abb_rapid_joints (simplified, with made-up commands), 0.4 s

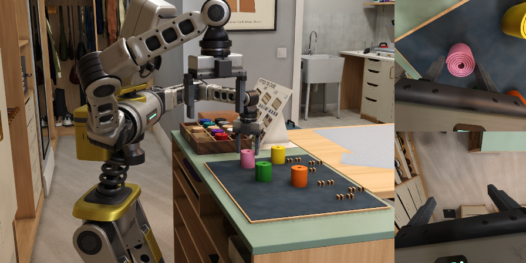R joints 163 50 -140 72 -55 115 -116, 378 -413 391, 0 0 -100, 81 59 0, 110. L joints 91 75 -90 111 -89 91 113, 389 350 73, 0 0 -100, 97 -23 0, 64. Torso joints 425. Base. Camera 532 -1431 602, -18 95 -24, 98 19 -1
T_ROB_R: MoveAbsJ [163.3,49.8,-140.5,72.1,-55.4,114.9,-116.1], v10, fine, tool0;
T_ROB_R: g_MoveTo 110.0;
T_ROB_L: MoveAbsJ [90.5,75.1,-90.0,111.3,-89.4,90.5,112.8], v10, fine, tool0;
T_ROB_L: g_MoveTo 63.5;
Set_torso [424.9];
Set_base [0.0,0.0,0.0];

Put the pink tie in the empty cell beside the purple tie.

T_ROB_L: MoveAbsJ [90.0,75.0,-90.2,111.2,-89.8,89.9,112.8], v20, fine, tool0;
T_ROB_L: g_MoveTo 57.5;
